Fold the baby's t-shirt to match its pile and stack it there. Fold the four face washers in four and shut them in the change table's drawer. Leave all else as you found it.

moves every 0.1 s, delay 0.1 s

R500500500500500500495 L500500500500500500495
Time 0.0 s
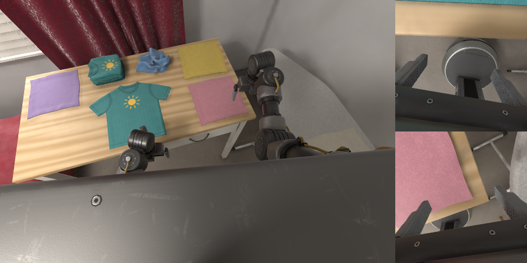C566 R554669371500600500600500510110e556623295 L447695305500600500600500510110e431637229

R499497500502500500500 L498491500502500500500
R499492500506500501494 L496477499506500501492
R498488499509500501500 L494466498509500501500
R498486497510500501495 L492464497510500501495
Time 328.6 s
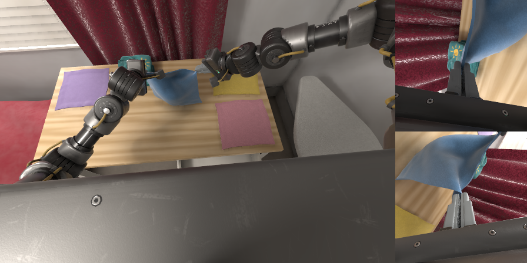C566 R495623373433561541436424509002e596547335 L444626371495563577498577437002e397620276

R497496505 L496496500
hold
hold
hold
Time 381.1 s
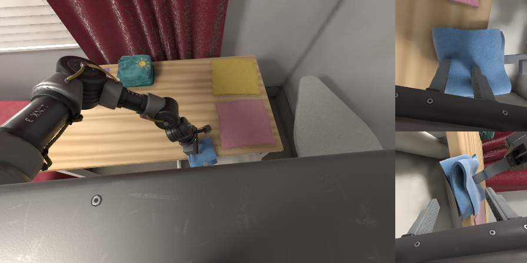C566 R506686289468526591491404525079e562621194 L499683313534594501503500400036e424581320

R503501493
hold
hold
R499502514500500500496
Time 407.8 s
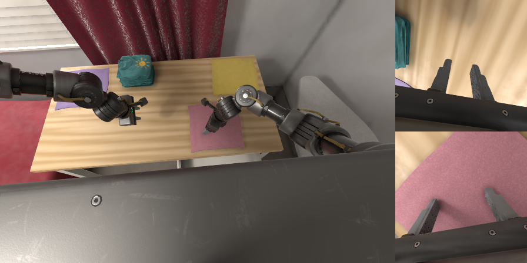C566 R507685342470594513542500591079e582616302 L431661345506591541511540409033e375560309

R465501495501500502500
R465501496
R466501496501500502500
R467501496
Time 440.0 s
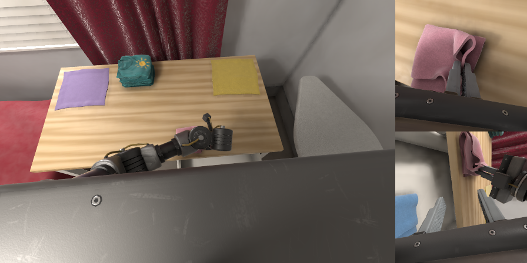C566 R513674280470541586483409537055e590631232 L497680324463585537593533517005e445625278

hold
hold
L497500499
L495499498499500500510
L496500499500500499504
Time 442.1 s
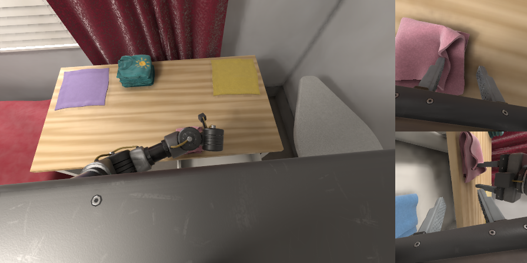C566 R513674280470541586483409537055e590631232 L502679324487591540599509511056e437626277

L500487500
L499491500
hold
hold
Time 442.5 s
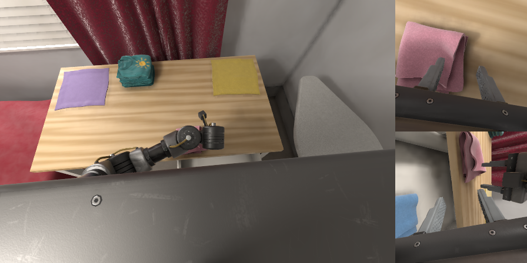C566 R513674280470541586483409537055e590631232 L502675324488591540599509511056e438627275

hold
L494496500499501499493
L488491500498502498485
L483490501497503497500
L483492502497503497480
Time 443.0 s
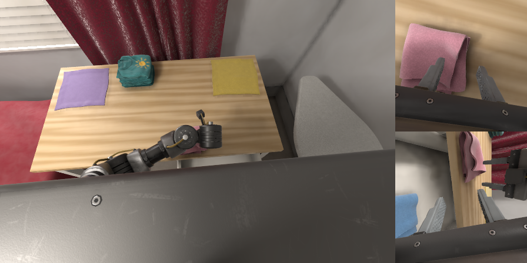C566 R513674280470541586483409537055e590631232 L500673324489592539599508510054e436628273

L483495503497502497500
L485496505497503497494
L484499508496504496500
L482501512496504494493
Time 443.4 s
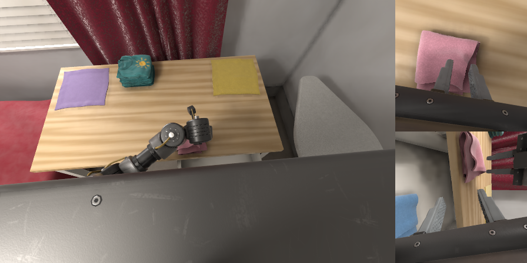C566 R513674280470541586483409537055e590631232 L494671325495594535600503505028e434631266

L480504515496504493500
L480505517496504493493
L484506516497504493500
L488506513497504493500
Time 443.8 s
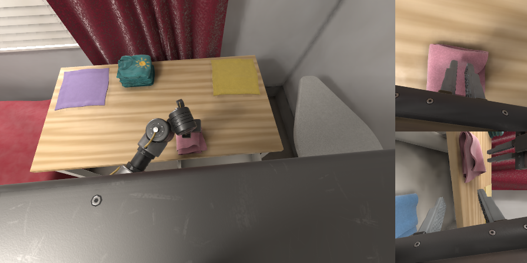C566 R513674280470541586483409537055e590631232 L486672331506596529600494499014e437634257

L493507508498503496500
L497508504
L498509502500500500500
L498510502
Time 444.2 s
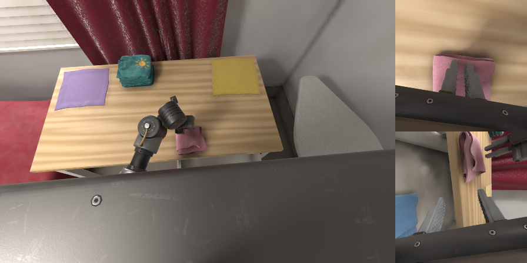C566 R513674280470541586483409537055e590631232 L483675335513596525599488495014e441634255

L498511501
L499511501
L500512500500500500497
L501512501500500500511
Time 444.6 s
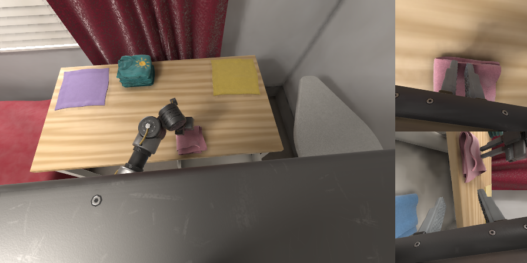C566 R513674280470541586483409537055e590631232 L482679335513596525599488496014e438634257

L503509500500500503500
L506504500500500505526
L507501499500500505500
L506501499500500504518
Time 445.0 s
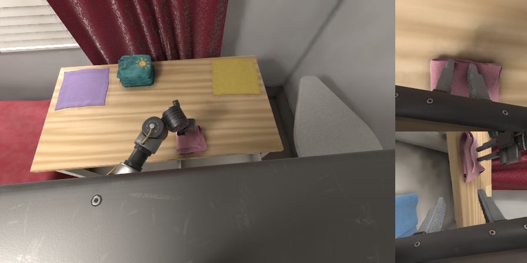C566 R513674280470541586483409537055e590631232 L484682335510596525600491496031e435633260

L507501499
L507502499500500502513
L508502500
L508501500500500501513
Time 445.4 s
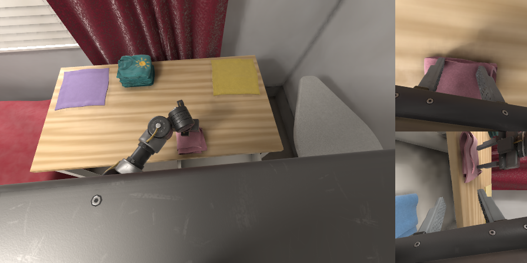C566 R513674280470541586483409537055e590631232 L486682335506596526600495496061e434632263

L508501500500500501500
L508502499500500501513
L508502499500500501500
L507501499
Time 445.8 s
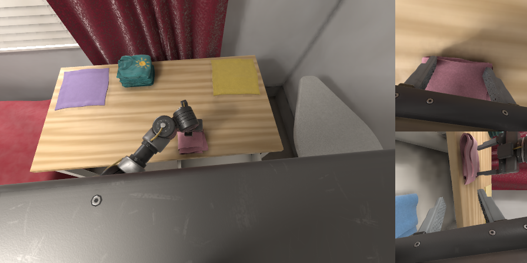C566 R513674280470541586483409537055e590631232 L489682335504596526600497496086e435631265

L505501500
L503500500
L501495500
L501488500
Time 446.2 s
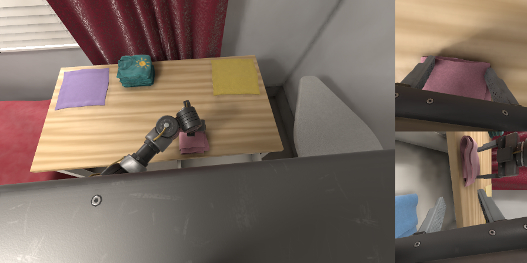C566 R513674280470541586483409537055e590631232 L491682335504596526600497496086e436631266

L501482500
L500479500
L499486499
hold
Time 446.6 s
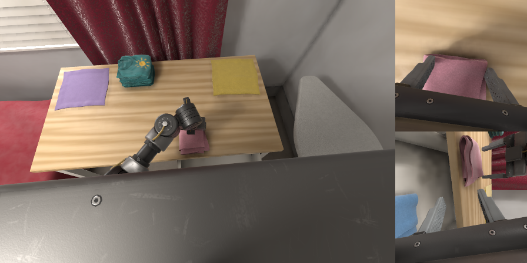C566 R513674280470541586483409537055e590631232 L491676335504596526600497496086e439632264

hold
L500500501
hold
hold
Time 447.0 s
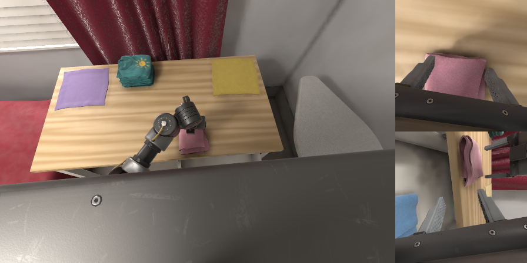C566 R513674280470541586483409537055e590631232 L491675335504597526600497496086e440632264

R495504506502500501500e497500498 L496500492501502500491
R490508512503500502503e493501495 L492500485502505500482
R488510515503500502500e490502494 L490501482502506501500
R488510513503500502505e490502493 L490501483503506501486
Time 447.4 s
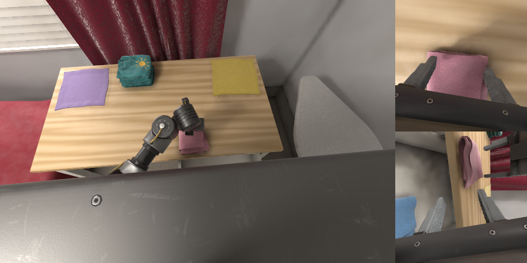C566 R511675283469539587484408535055e588631231 L490675332505596527600497493074e437633261

R489509513503500502500e489502493 L492502485503506500500
R491508513503500502500e489502494 L493503486502506500491
R491507513503500502500e489502498 L494502489502506500500
R491507513503500502504 L495502490502506501491
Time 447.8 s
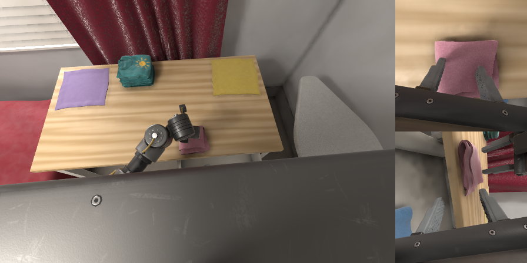C566 R507679288468534589487406531060e584632229 L486675326506595530599498484051e431634255

R492507513503500502500 L496503493502506501500
R493506513503500502500 L498504496502506500500
R494505512503500502500 L499505499
R494504512503500502500 L500506500501501500496
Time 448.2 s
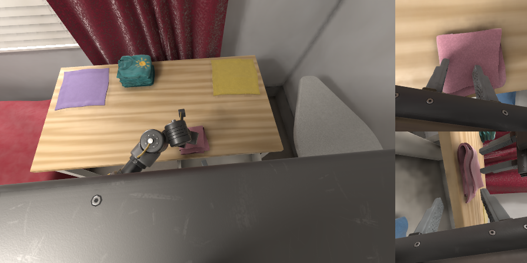C566 R503682293468529590490404527064e579634230 L485676323508594532597500476042e426635253

R495503511 L501508500
R496503511 L500510500
R496502510 L500512500
R496502510 L500512500
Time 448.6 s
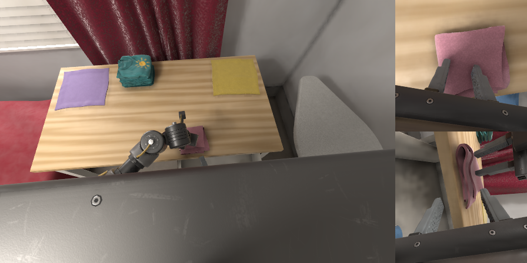C566 R501683298467526591491403524064e576635233 L485680323508594533597500475038e423634256

R496502510 L499509500500500500497
R497501509 L500504499500501500500
R499501506 L501502499500504500500
R500500502 L502502498500508500500
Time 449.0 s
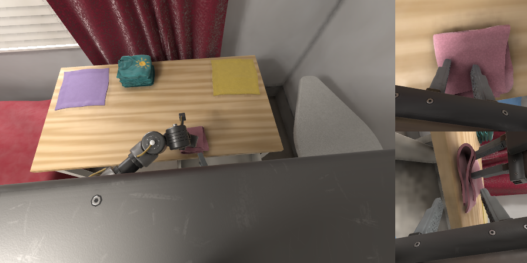C566 R500684302467526591491403524064e574635235 L485683323509594533597500475035e420633258

L503502497500511500500e503501499
L504501496499513500500
L505501496499514500500
R500500500 L506502496500515500500
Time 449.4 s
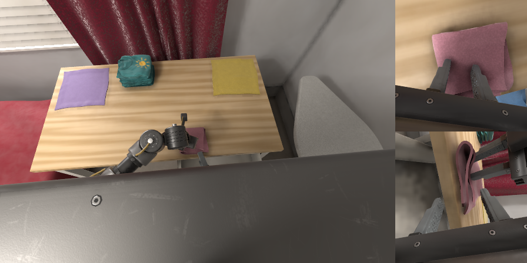C566 R500684303467526591491403525064e575635236 L486682322513594532593500462035e421633257

L506502496500516500500
L505502496500517500500
L506502496499518500500
L506502496499519500500
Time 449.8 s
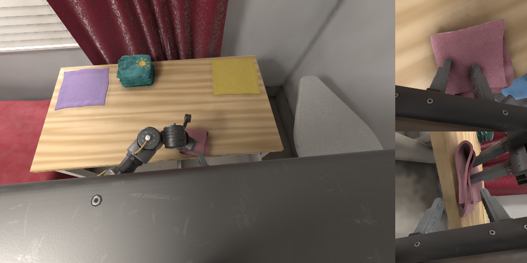C566 R500684303467526591491403525064e575635236 L488682321520594529583500444035e424634256

L507501495499519500500e507498506
L507502495500519501500e505497509
L506502495500519501500e504497511
L506502495500519500500
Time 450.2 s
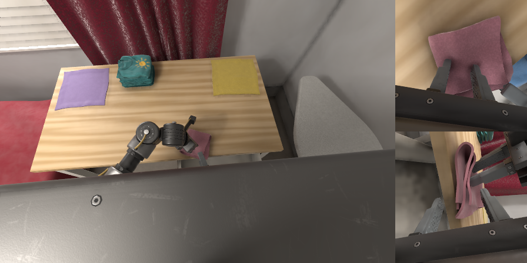C566 R499684303467526591491403524064e574635236 L490683319526594523565500424035e427634257

L507501495499519500500
L507501496499519500500
L506501496499519500500
L506502496500518500500e496493519
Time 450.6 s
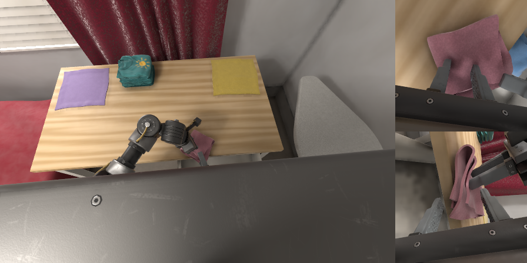C566 R500684303467526591491403525064e574635236 L493683318531594515544500410035e429632263

L506502496500517500500e492491522
L505502496500516500500e490490524
L505501496499515500500e491490523
L504501496499514500500e492489522
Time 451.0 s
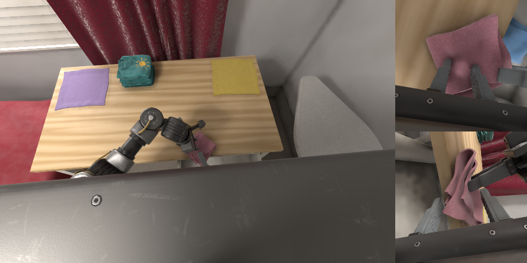C566 R500684303467526591491403524064e574635236 L495683317533594508522501403035e426629271

L504501497499513500500e492489521
L504502497500511500500e493490518
L503502498500507500500e496494511
hold
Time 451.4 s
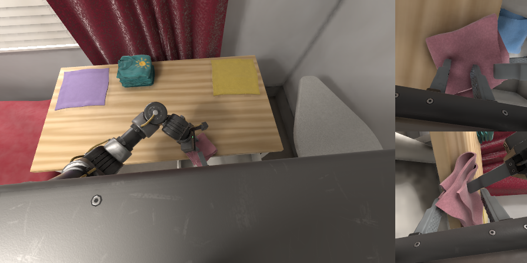C566 R499684303467526591491403525064e574635235 L496683315534594502505500400035e423625279

L500501499
hold
hold
L500502498500503500500
L499502498500506500500e496495507
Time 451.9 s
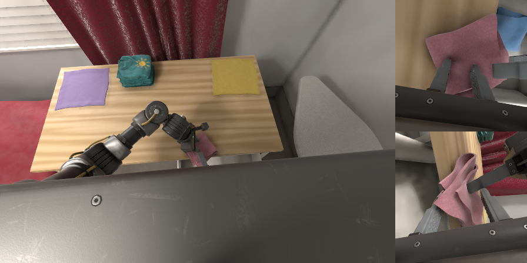C566 R499684303467526591491403525064e574635236 L496682315534594501503500400035e423624280

L499502497499509500500
L498502497499510500500e495492512
L498501497500509500500
L498501497500508500500e495494509
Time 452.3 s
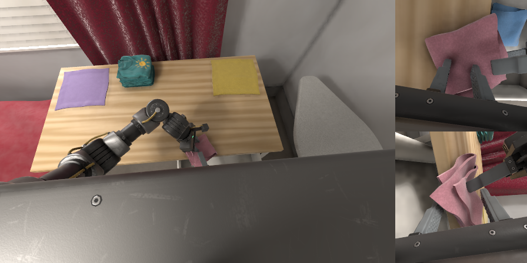C566 R499684303467526591491403524064e574635236 L496683315534594497492500400035e421622284

hold
hold
L499502499
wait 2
R500501500500500500496 L500502498e498498502
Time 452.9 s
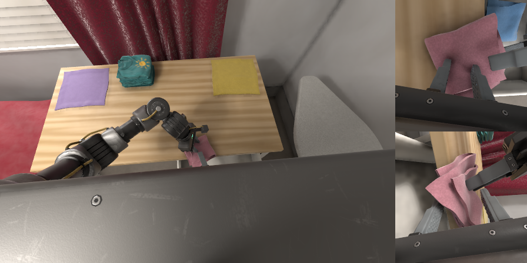C566 R499684303467526591491403525064e574635236 L496683314534594495486500401035e420620286

R500501499500500500490 L500502497e497497504
R500500499 L500501497e497497504
R500498499500500500491 L500501496e497498503
R501496499 Le498498502
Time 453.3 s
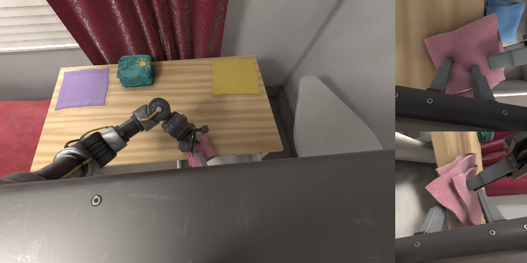C566 R500684302467526591491403524054e574635235 L496682314534594495486500401035e419619288

R501496498500500500488
R501497498
R500499498500500500489
R500501498
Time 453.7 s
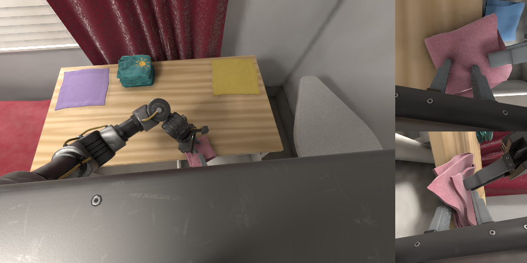C566 R500683302467526591491403525034e575635235 L496683313534594495486500401035e418619288

R500503498500500500490
R500504499
R501505499500500500497
hold
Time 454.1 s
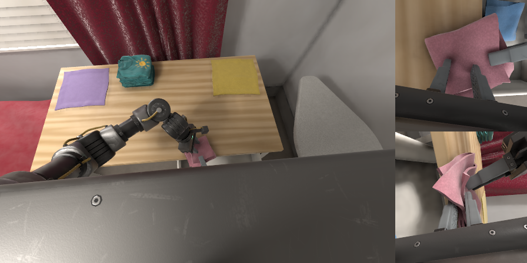C566 R500684301467526591491403524014e575635235 L496683313534594495486500401035e418619288

hold
hold
R500501500500501500493
R500501500500501500493
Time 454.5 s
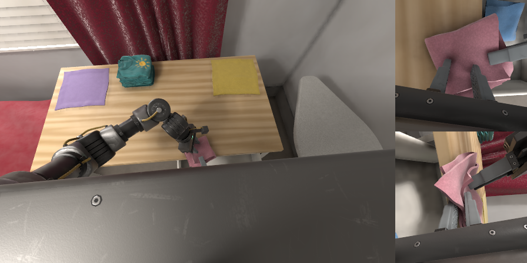C566 R500685301467526591491403524013e575635234 L496683313534594495486500401035e418619288

R500501499500500500495
R500500499499500500495
R500501500499500500495
hold
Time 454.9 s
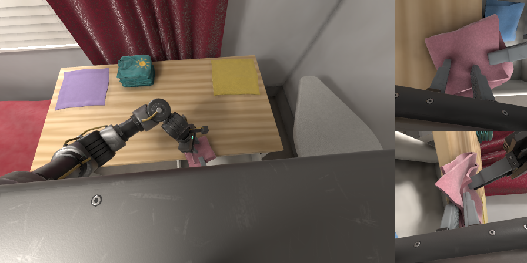C566 R500685301468525591492403524010e574635234 L496683313534594495486500401035e418619288

hold
hold
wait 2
L499493500e498495507
L498485500e494489514
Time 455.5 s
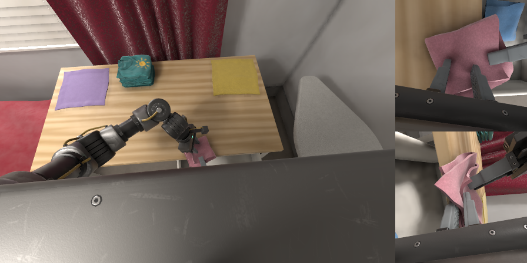C566 R500685301468525591492403524010e574635234 L496683313534594495486500401035e418619288

L496480502e491484519
L494481503e489482519
L492482504e488481518
R501500499 L491484504500499500503e487482516
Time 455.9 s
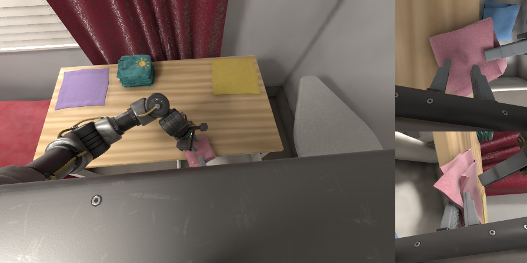C566 R500684301468525591492403524010e574635234 L494676313534594495486500401035e415613294

R503496497498499499500 L488486505500494500500e483484512
R504491494495498498500 L484487506500488500506e478485508
R505489492494498498500 L480488508499484499500e474485505
R504488491495499498500 L476488511500483499500e471483504
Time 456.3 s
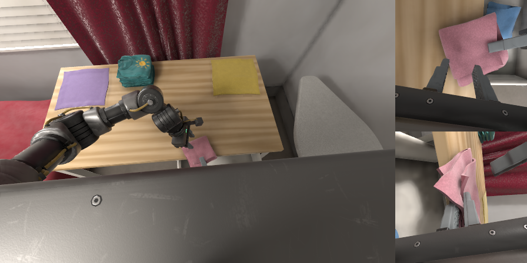C566 R501683300467529590490404527009e577634234 L489670315534594498494501400041e408606299

R503488491495499498500 L470489513500482499500e467479504
R502488490495498497500 L467489515500482500505e467480501
R502488489494496497500 L464491516500483499500e468485494
R502487488493494497500 L463492517500483499500
